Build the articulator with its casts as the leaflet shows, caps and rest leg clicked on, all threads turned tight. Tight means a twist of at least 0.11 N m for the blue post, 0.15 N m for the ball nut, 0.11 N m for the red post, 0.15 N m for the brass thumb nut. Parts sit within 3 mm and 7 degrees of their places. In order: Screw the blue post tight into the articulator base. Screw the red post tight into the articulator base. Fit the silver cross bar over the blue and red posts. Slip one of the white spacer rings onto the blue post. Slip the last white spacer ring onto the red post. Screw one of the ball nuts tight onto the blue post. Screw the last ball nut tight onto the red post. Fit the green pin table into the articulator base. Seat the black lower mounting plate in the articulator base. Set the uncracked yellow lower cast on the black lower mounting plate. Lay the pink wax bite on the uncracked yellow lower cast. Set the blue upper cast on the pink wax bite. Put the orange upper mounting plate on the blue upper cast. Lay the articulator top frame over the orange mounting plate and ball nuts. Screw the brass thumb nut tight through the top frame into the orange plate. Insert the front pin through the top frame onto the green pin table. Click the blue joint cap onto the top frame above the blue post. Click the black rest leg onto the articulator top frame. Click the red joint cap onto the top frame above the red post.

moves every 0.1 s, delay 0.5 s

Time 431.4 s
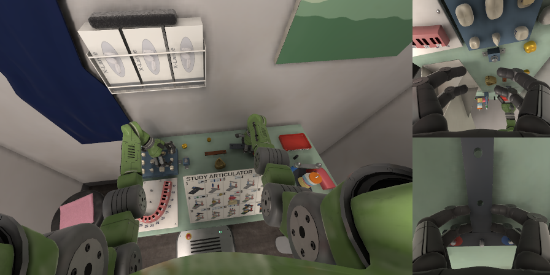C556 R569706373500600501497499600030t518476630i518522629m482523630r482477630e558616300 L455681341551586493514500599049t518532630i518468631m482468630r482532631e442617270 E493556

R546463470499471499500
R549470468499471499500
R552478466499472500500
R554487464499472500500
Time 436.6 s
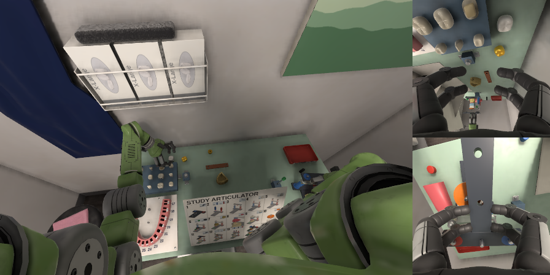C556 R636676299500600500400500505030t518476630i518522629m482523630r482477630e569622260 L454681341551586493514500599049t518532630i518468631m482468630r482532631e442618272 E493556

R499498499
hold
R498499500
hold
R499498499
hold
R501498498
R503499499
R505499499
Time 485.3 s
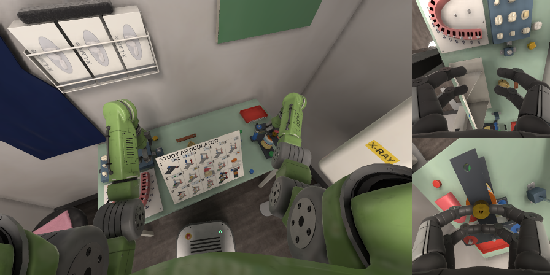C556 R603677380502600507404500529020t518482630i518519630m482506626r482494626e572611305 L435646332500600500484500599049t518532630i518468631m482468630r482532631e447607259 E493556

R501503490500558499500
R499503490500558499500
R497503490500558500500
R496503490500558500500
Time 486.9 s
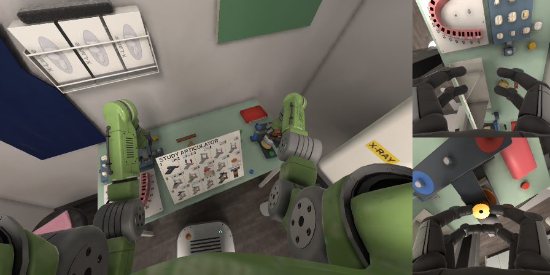C556 R599677372497600494590500456020t518482630i518519630m482506626r482494626e573596306 L435646332500600500484500599049t518532630i518468631m482468630r482532631e447607259 E493556

R499500498i499475486
Ri499475486
Ri499475486
Rt499513493i499480490m500491494r500509494
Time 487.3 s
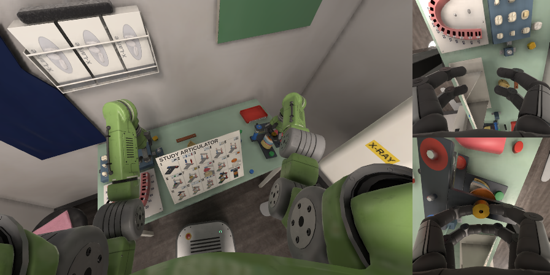C556 R597677374495600497548500412020t518482630i518519630m482506626r482494626e573594306 L435646332500600500484500599049t518532630i518468631m482468630r482532631e447607259 E493556

R499499498t500505498i500492497m500497498r500503498e500504500
Rt500499500i500500501m500501500r500499500e499506500
Rt500499500i500501500
Rt500498500i500502500m500502500r500498500
Rt500498499i500502499m500503500r500497500
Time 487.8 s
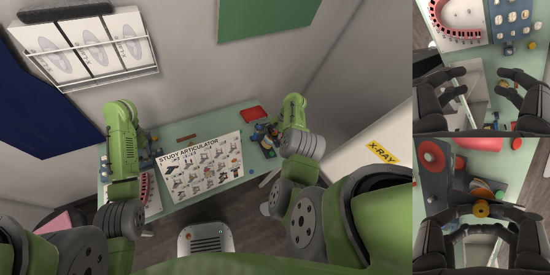C556 R597677374494600497547500412020t519482630i518519630m482506626r482494626e573594306 L435646332500600500484500599049t518532630i518468631m482468630r482532631e447607259 E493556

R500499498500497500500t500495499i500505499m500508501r500492501
R502499496500477500500t500493500i500508500m500514503r500486503
R504499494500455500500t500496500i500505500m500513503r500487503
R506498493500444500500t500500501i500501501m500509503r500491503
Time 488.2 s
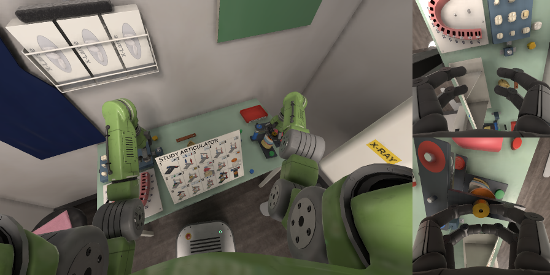C556 R597676374494600497547500412024t519480631i518520631m482507626r482493626e572595306 L435645332500600500484500599049t518532630i518468631m482468630r482532631e447606259 E493556

R507499494500442500500i500498500m500505502r500495502
R508499496500442500500t500501500
R508499498500442500500
R508498500501442500500
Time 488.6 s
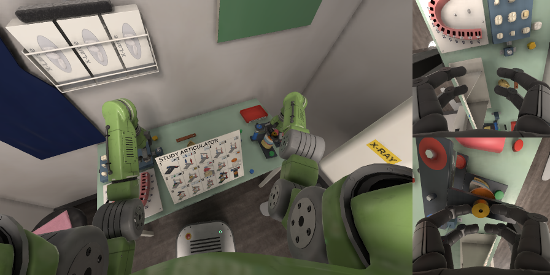C556 R598676373494600495565500424035t519474630i518526630m482517628r482483628e573596306 L435645332500600500484500599049t518532630i518468631m482468630r482532631e447606259 E493556

R508498502501442500500
R507499503500442500500
R505499505500442500500
R504499506500441500500
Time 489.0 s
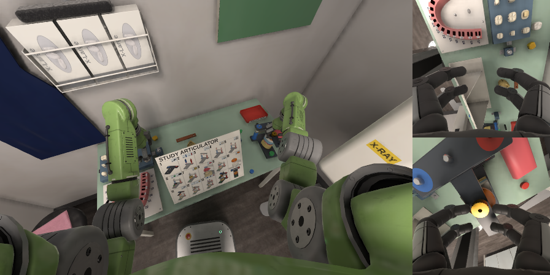C556 R601676371500600493600500497034t519475631i518525631m482524630r482476630e572599305 L435645332500600500484500599049t518532630i518468631m482468630r482532631e447606259 E493556

R503499507500441500500
R501499507500442500500
R499499508501442500500
R497499507501442500500
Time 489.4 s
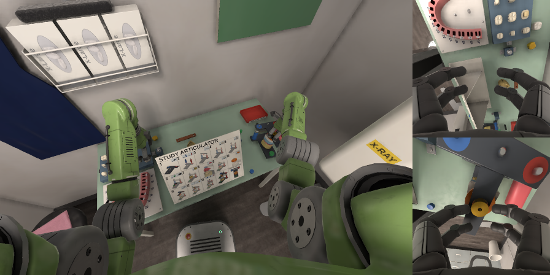C556 R605676372505600495569500573034t519475630i518525631m482524630r482476631e572603305 L435645332500600500484500599049t518532630i518468631m482468630r482532631e447606259 E493556

R495499506500442500500
R494499506500442500500
R493499505500445500500
R495499502501465500500
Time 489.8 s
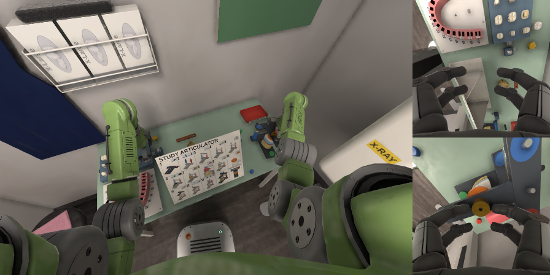C556 R606676376507600500491500600034t519475630i518525631m482524630r482476631e572606304 L435645332500600500484500599049t518532630i518468631m482468630r482532631e447606259 E493556

R497498500501486500500
R499499498
hold
Rt500503500i500497500m500497500r500503500
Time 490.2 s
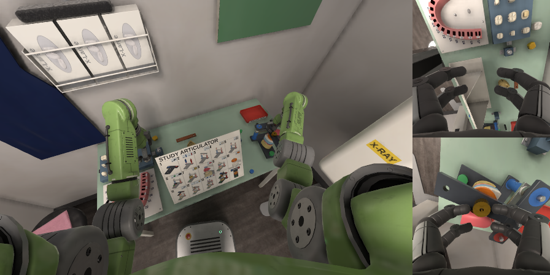C556 R604676379504600505420500560034t519475630i518525631m482524630r482476631e572608305 L435645332500600500484500599049t518532630i518468631m482468630r482532631e447606259 E493556

R499499499t500509500i500492500m500492500r500508500
R499500499t500512500i500488500m500488500r500512500
Rt500507500i500492500m500493500r500507500
Rt500499498i500495496m500497497r500503497
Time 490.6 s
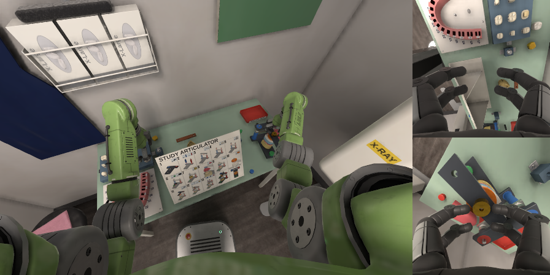C556 R603676380503600507409500541034t519475630i518525631m482524630r482476631e572608304 L435645332500600500484500599049t518532630i518468631m482468630r482532631e447606259 E493556

Rt500505494i500485490m500491492r500509492
R499501499t500512490i500478484m500483487r500517487
R500501499t500513492i500480487m500485490r500515490
R500502498500504500500t499517492i500476487m500488495r500512495
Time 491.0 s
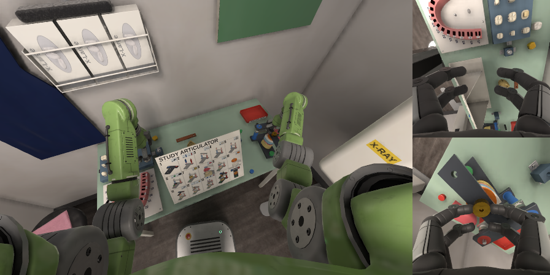C556 R603676380503600507409500541021t519482631i518520632m482516631r482484631e572608304 L435645332500600500484500599049t518532630i518468631m482468630r482532631e447606259 E493556

R503502495500523500500
R505502494500544500500
R505503492500555500500i500475486m500488493
R504503491500558500500
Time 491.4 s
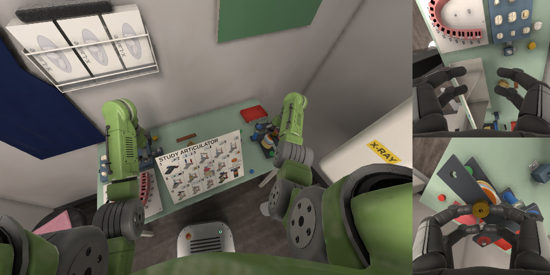C556 R603677380503600506409500542021t519481629i518518629m482507623r482493623e572608304 L435646332500600500484500599049t518532630i518468631m482468630r482532631e447606259 E493556

R503503490500558500500
R501503490500558500500
R499503490500558500500
R498503490499558500500
